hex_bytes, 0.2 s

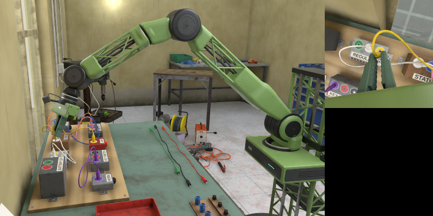R -400 419 1053, -31 90 -31, -71 0 70, 10. Base. Camera 1374, 1 27 96, 100 -2 0

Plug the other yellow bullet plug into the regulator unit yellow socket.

7B18019087FF882820FFF800800800
